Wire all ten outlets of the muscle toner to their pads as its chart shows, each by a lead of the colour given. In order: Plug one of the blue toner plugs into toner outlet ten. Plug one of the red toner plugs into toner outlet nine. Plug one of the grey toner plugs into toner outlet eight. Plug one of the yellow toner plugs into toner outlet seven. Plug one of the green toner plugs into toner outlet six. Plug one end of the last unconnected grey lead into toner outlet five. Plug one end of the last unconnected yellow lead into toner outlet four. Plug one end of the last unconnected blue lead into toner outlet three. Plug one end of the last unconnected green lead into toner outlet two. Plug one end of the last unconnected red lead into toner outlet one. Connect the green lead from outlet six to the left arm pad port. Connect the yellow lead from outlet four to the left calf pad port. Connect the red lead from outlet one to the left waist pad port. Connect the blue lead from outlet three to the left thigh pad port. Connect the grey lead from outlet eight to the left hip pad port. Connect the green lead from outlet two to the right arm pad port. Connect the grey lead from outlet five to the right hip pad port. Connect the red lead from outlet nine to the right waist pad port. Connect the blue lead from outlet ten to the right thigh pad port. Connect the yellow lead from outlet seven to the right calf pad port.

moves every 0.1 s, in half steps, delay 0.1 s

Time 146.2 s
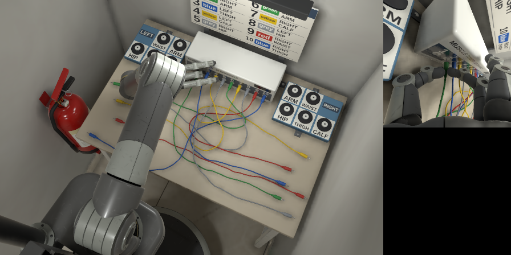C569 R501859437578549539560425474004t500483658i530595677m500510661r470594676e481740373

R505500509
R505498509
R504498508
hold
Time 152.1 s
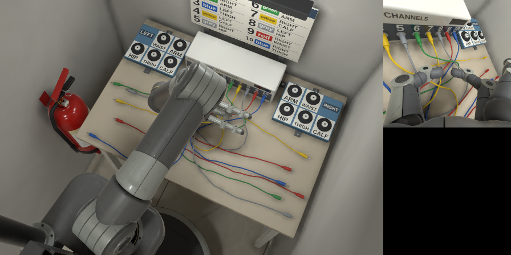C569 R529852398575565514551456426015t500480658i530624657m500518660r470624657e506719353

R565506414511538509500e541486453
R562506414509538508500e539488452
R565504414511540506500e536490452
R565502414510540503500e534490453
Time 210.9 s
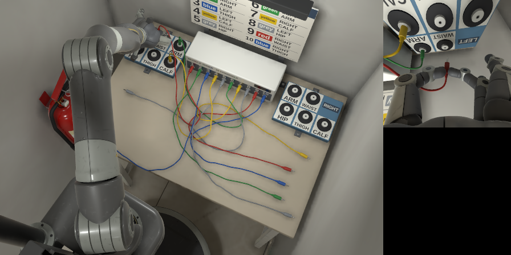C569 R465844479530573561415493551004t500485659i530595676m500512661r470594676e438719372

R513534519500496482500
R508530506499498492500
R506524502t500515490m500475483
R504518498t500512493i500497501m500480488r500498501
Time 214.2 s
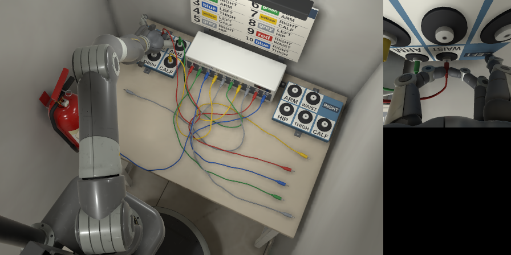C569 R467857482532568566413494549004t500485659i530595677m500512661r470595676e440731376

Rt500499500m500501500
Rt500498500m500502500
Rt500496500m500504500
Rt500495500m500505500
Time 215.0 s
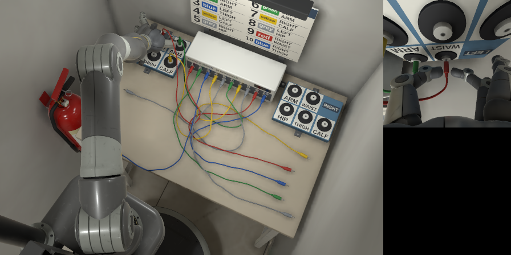C569 R467857483529569566413490549016t500479658i530611668m500519661r470608669e443731376

R502498507m500495500
R500500503500498503500m500495500
R500500500t500500499m500499499
Rt500505496i500498502m500489494r500498502
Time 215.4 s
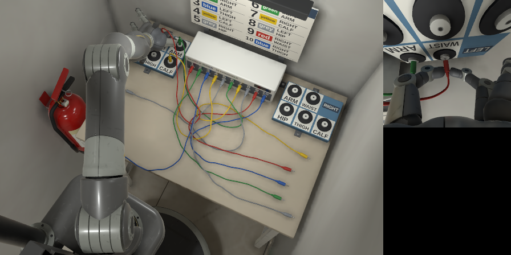C569 R468856485526570567414486548008t500483658i530624658m500515661r470624657e447731377

Rt500511492i500493506m500479487r500493506
Rt500516490m500474482
Ri500492506m500475483r500492506
Ri500492506r500492506
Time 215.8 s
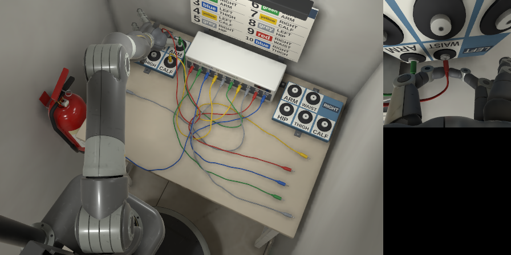C569 R468856485526570567414486548005t500484657i530617663m500512659r470617663e447731377

Rt500516491i500492506r500492506
R498500499t500513493i500492505m500479488r500492505
Rt500510495i500492505m500484492r500492505
R498500499t500507496i500492505m500488494r500492505
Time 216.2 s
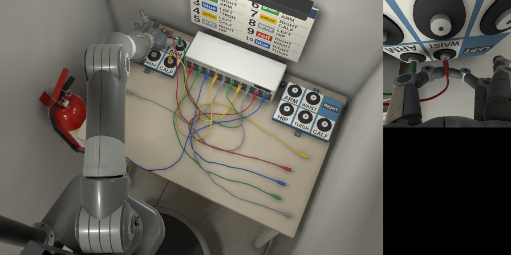C569 R468856485526570567413486548005t500484657i530607670m500512659r470607670e447731377

R498500499t500508496i500492505r500492505
hold
hold
Ri500499500r500499500
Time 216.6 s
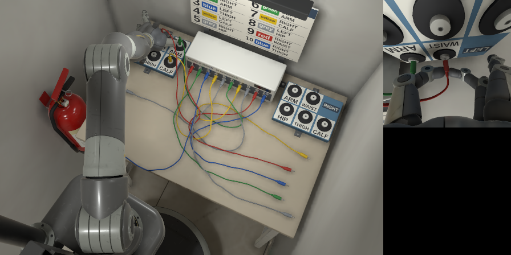C569 R467856485526570567413486548006t500484658i530599675m500512660r470599675e447731377

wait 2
R500506497i500498500r500498501
R498514496
R498518496t500510495i500497501m500485492
R497524497t500511494m500482490
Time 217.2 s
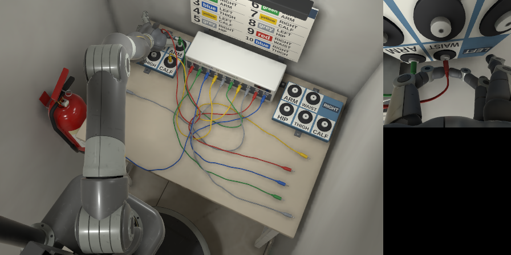C569 R468857484526569567413486548006t500484657i530596675m500512660r470597676e447731377

R497526497t500513493m500480488r500499500
R497528497t500514492m500477486
R495522496t500516491m500475484r500499500
Rm500474484r500499500
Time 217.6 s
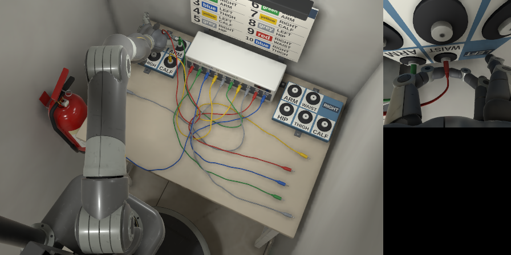C569 R468858485526569567413486548005t500484657i530595676m500512659r470595676e447733377

Rt500516491
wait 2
R495512496t500508496m500486493
R497504497t500500501m500499500
R497502497t500499500m500501500
Rt500497500m500502500
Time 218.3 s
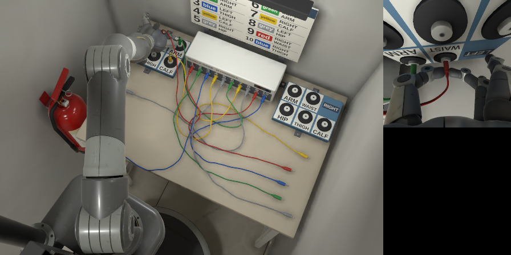C569 R468858484526570567413486548007t500483658i530595676m500513660r470595676e447732377

Rt500496499m500503499
hold
Rm500502500
hold
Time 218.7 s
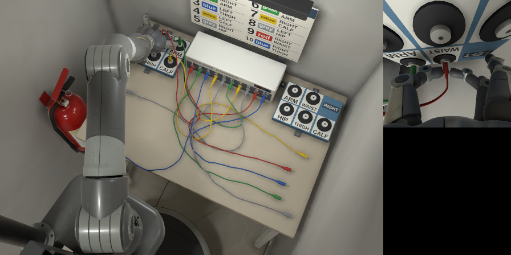C569 R467859484526570567413486548013t500479657i530595676m500516659r470595676e447732377

Ri500513493m500502501r500514493
Rt500500501i500517491r500517491
R502500501i500517490r500517490
Ri500515489r500516489
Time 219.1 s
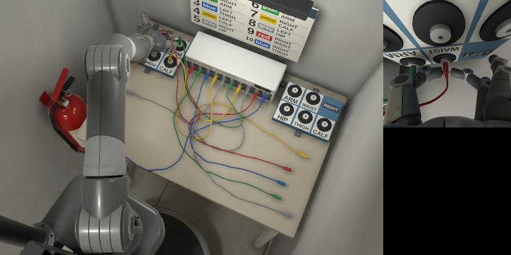C569 R467859484526570567413486548016t500479657i530606671m500518660r470606671e447732377

R503500500i500513490m500501500r500513490
Rr500509493
Ri500505496
Ri500502498r500503497
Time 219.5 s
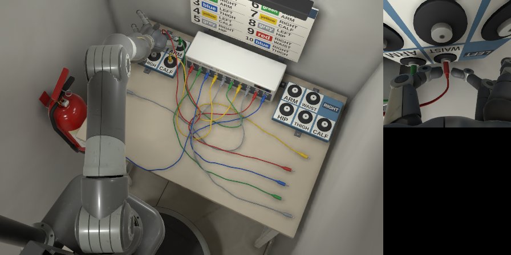C569 R468859484526570567413486548017t500479658i530623658m500519660r470622659e447733377

R498498499t500501500m500499500
R498494496i500501499
R495488488
R492478478
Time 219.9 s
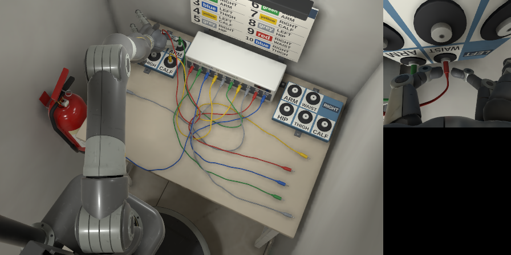C569 R467858484526570567413486548016t500479658i530624657m500518660r470624657e447732377

R487466466500502503500
R481454451501504506500e516434480
R475448439500506513500
R470446429499510523500
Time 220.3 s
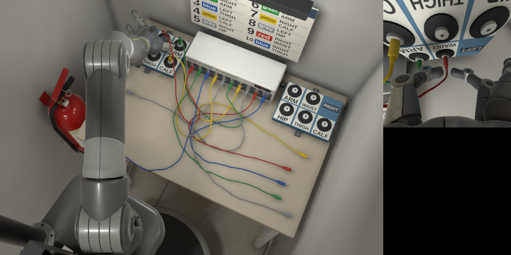C569 R464851476525570567414484549015t500480658i530624657m500518660r470624657e450721374

R465450420499514533500
R460454416497518542500
R459460415496520546500e575438453
R457468413496522549500e586454452
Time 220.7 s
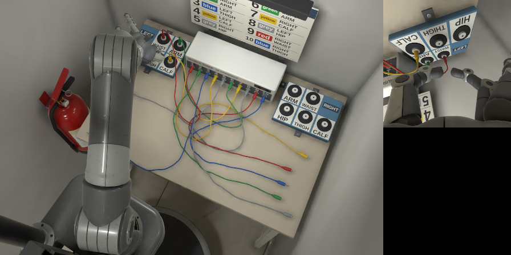C569 R456839459515575565426465557015t500480658i530624657m500518660r470624657e460703365

R458482412495524550500e588470456
R457494411492524551500e590488460
R455508409491522549500e598510466
R457520411489522548500e607532471
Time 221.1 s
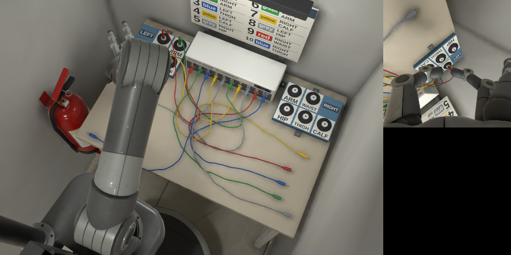C569 R446835440498579561454445570015t500480658i530624657m500518660r470625657e478696355

R456530412488522550500
R456536412486524548500
R456540412485524547500
R456540412485522547500e610604466
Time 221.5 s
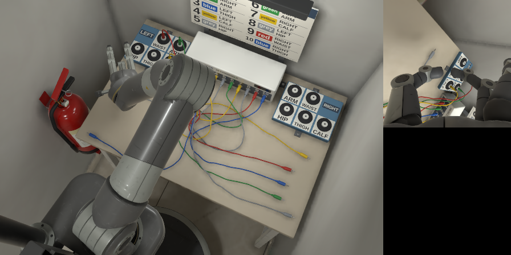C569 R436840420480580556489441580015t500480658i530624657m500518660r470625657e500706350

R458538412483522546500e608616456
R457536411480522546500
R454534411480520543500
R455534409480520543500
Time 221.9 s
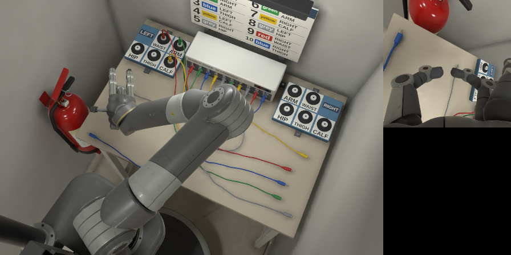C569 R426848400463578551522454586015t500480658i530624657m500518660r470625657e522729341

R459530415481518539500e561624428
R465524425482514532500e544602433
R473518442485510524500e526576446
R480514461490508515500
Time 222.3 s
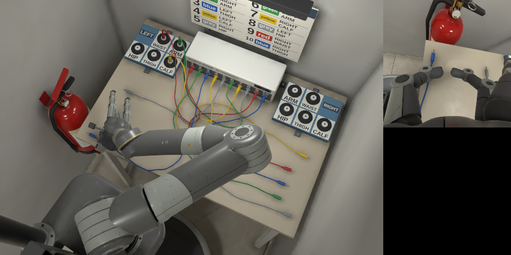C569 R416855380447571546546478586015t500480658i530624657m500518660r470625657e536759324

R488506477495504509500
R496502489
R500502497
hold
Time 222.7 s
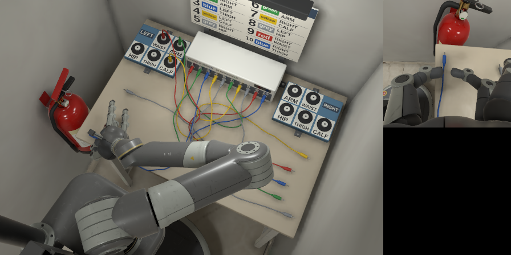C569 R414856375444570545549484585015t500480658i530624657m500518660r470625657e537763321

hold
hold
R489510507
R479522514
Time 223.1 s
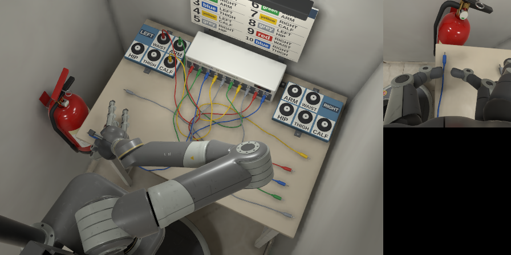C569 R414856376444570545549484585015t500480658i530624657m500518660r470625657e537763322

R467532522
R461538525498502499500
R469536519
R484530510
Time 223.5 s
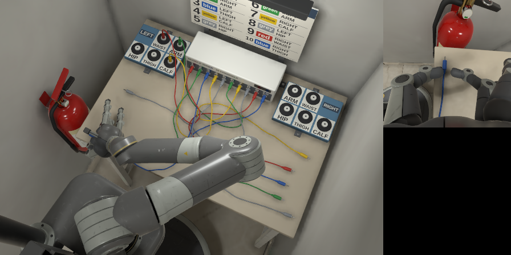C569 R407863380445570545550484585015t500480658i530624657m500518660r470625657e532771329

R495522503
R500514500t500504500m500496500
R500508500
Rt500504500m500495500
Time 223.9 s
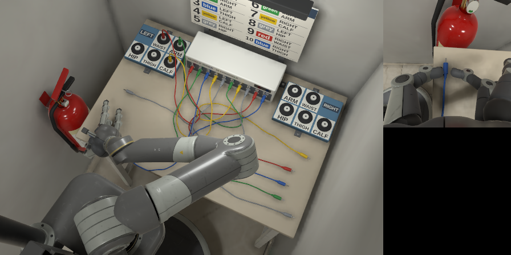C569 R405868381445570545550484585012t500481657i530624657m500516660r470625657e529776331

Rt500503500m500495500
Rt500503500m500495500
Rt500498500m500499500
Rt500502498i500498502m500494496r500498502
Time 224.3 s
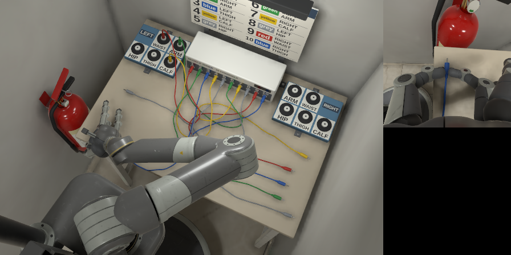C569 R405868381445570545550484585005t500484657i530624657m500512660r470625657e529776331

Rt500507496i500494505m500487492r500493506
Rt500510494i500493506m500483489r500493506
Rt500512493i500492506m500480487r500492506
R502494501t500513492i500492506m500478485r500492506
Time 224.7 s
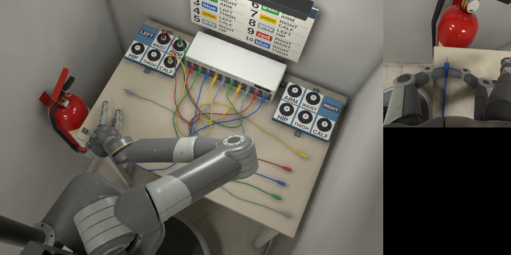C569 R405868381445570545550484585005t500484657i530620661m500512660r470619662e529776331

R503484503t500514492i500492506m500477485r500492506
R505468509505494497500t500515492i500492505r500492505
R512452520512488492500t500512493i500492505m500481488r500492505e502440517
R522440533518482484500t500508496i500492505m500486492r500492505e500408526
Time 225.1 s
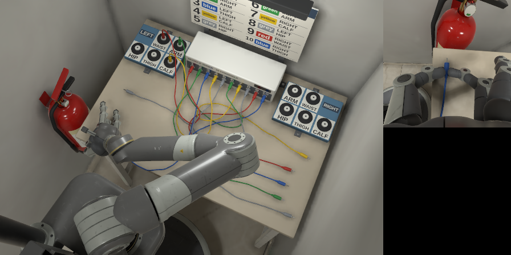C569 R405865382445570545548482586004t500484657i530610668m500512660r470610668e530772332

R529432544523474478500t500506496i500492505m500488493r500492505e491380534
R532428552526470475500i500492504r500492505
R537430559528466472500t500507496i500493503m500487493r500494503
R539436560531464468500t500509495i500495502m500485491r500497501
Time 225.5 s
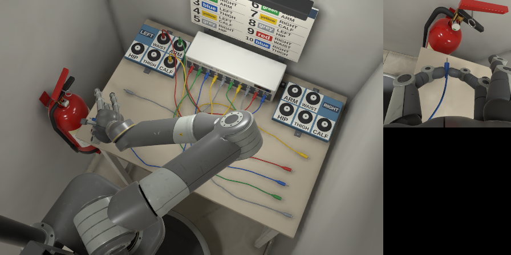C569 R412850392448571548528461588004t500484658i530600674m500512660r470601674e528747338

R539446560531466468500t500510494i500497502m500483489
R539458560530466470500t500512493i500498501m500481487r500498500
R539470560528466469500t500513492m500479486r500497501
R540482561529466467500t500515491m500476484
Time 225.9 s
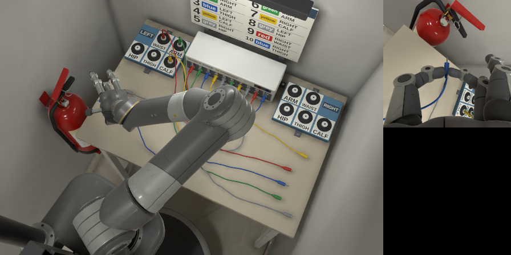C569 R420838405451571550492439579004t500484658i530595676m500512660r470597675e519721340

R540486561529466467500
R540488559527466467500
R540488559527466467500t500516490
R539490560528466466500
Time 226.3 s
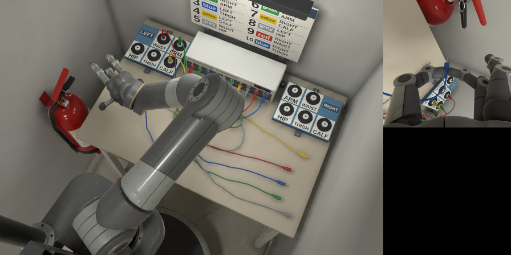C569 R429835418455572554457430557004t500484658i530594676m500511661r470595676e512711342

R539492560526466465500
R542496560523466465500
R539500560523466465500
R540504559526466465500
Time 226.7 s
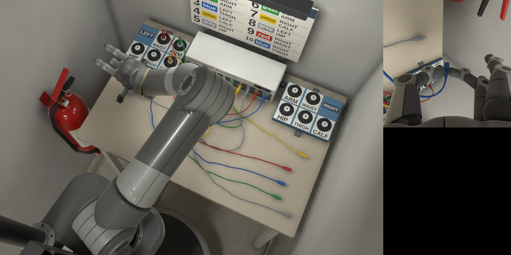C569 R439833434460572557424439523004t500484658i530594676m500512661r470594676e507708346

R538506557523466465500
R540508559522466464500
R539510560525466463500
R540514559525466463500
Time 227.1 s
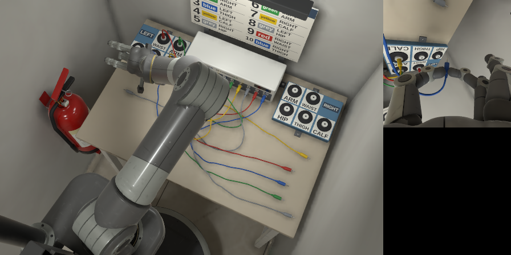C569 R448835447464572559408462490004t500484658i530594676m500512661r470594676e505712350

R537520556521468465500m500475483
R534532551518472468500
R529542544516474471500
R520546532512482479500
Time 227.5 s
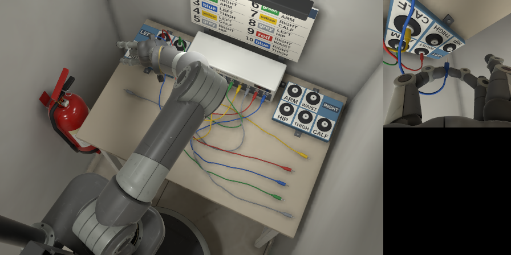C569 R456841459467571562408489463004t500484658i530594676m500512661r470594676e505721354

R515546520509490486500e502544517
R508538509505496494500e504536511
R504526501503498497500e498520509
R500516500t500515491m500476484e496508505
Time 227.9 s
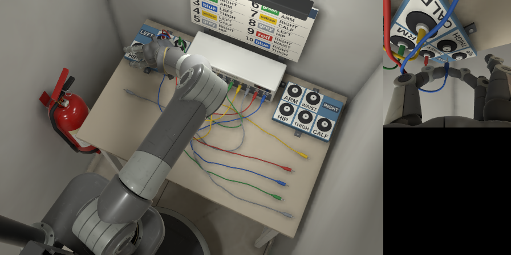C569 R458849463468571563410499456004t500484658i530594676m500512661r470594676e505728357

R498510499t500511494i500497501m500481489r500497501e497506503
R500504500t500508496m500487493e499504502
Ri500499501r500498501e499500502
Ri500501500m500487492r500501500
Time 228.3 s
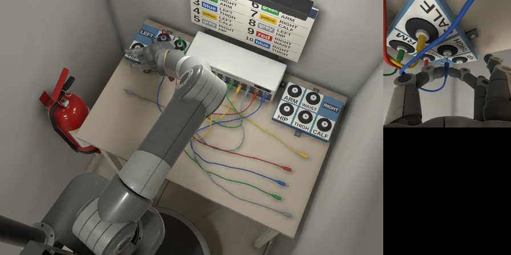C569 R458852463469571563411500455004t500484659i530592677m500511661r470592677e505730358

hold
hold
hold
R498500499
hold
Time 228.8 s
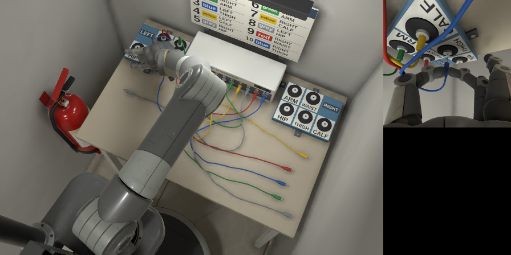C569 R458852463469571563411500455004t500484659i530593677m500511661r470594677e505729358

hold
hold
R501506498504500501500
R501512498508500499500
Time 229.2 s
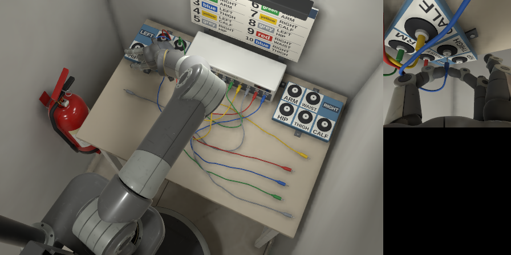C569 R458852463469570564411501455004t500484659i530593677m500511661r470594677e505729358

R501512498508500499500t500509494i500501499m500485491r500501499
R500510500t500509495m500487492
R500510500
R500508500
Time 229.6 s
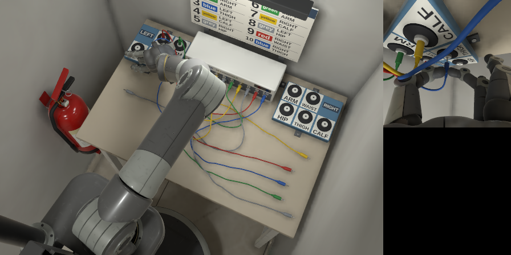C569 R458855463469568567411503455004t500484659i530594676m500511661r470594676e505732358

hold
hold
Rt500510494m500484490
Rt500512493m500482489
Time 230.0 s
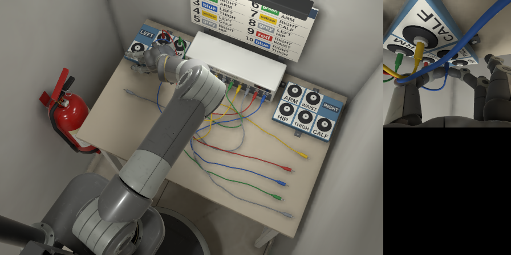C569 R458855463469568567411503455004t500484659i530594676m500511661r470594676e505732359

R500502500t500514492m500479486
R500504500t500515490m500476484
R500508500t500517489m500474482
R500510500
R498512499
R498512499
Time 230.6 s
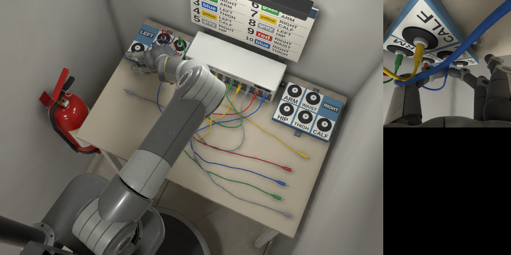C569 R458856463469567567411503455004t500484659i530594676m500511661r470594676e505733359

hold
R500508500
R500508500
hold
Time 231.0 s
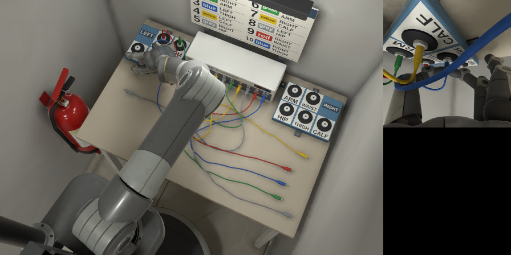C569 R458857463469567567411503455004t500484659i530594676m500511661r470594676e505734359

hold
R498504499i500501500
R498500499t500512492i500508496m500481487r500508497
R500500500t500502497i500520489m500496495r500516491
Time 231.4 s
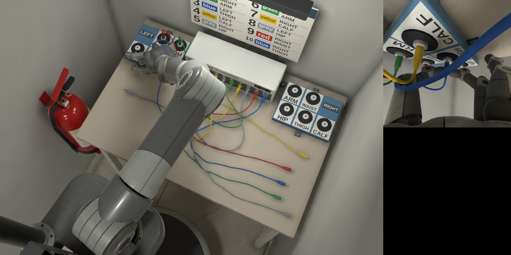C569 R458857463469567567411503455004t500484659i530595676m500511661r470594676e505733359

Rt500495499i500523486m500506498r500522487
Rt500494500i500519487m500508499
R500498500t500494500i500513490m500508501r500513490
R498496506497500500500t500496500m500504501r500509493
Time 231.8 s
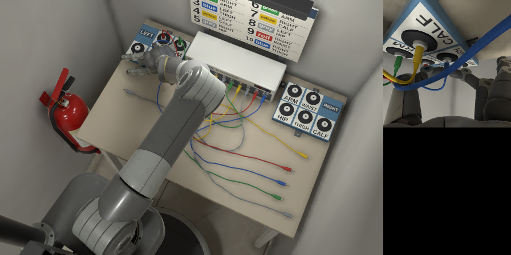C569 R458857463469568567411503455013t500480658i530619661m500517660r470617663e505733359

R495496509494500501500m500501500
R494496511493500502500t500500499
R496496512493500502500t500506500m500496500
Rm500495500
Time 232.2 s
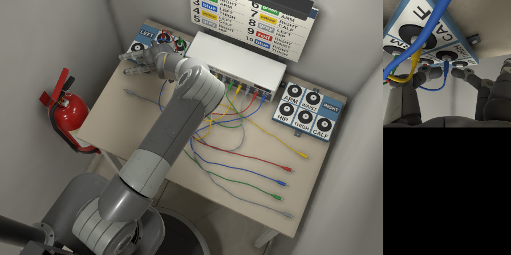C569 R457856464468570564411501455018t500478657i530625657m500519660r470625657e504734359

R499500502m500495500
Rt500504500m500495500
Rt500501499i500499501m500496498
R500502500t500508495i500496503m500486492r500497503
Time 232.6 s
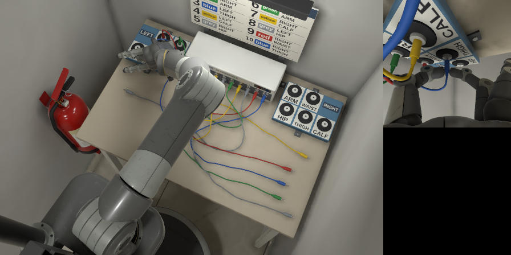C569 R457856465468571563411500455008t500483658i530625657m500514660r470625657e504734359

Rt500514491i500493506m500477485r500493506
Rt500516490i500493506m500475483r500492507
Ri500492506r500492506
R500504500i500492506m500475484r500492506
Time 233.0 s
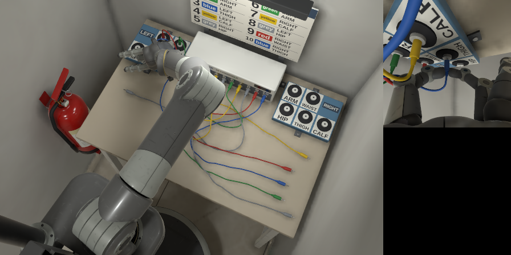C569 R457856465468571563411500455005t500484657i530619662m500512659r470619662e504734359

R500510497i500492506r500492506
R500516497i500492505r500492505
R500522497i500492505r500494504
R500526497
